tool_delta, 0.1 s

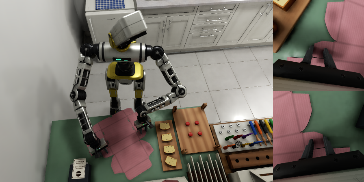R -206 1249 217, 27 93 -26, -85 10 -52, 31. L 65 1249 370, 9 93 -35, -89 -9 -46, 31. Base. Camera 1266, 1 87 49, 100 -1 0

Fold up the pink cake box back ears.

R486503495497501510499 L513513506493500509499 B500500500
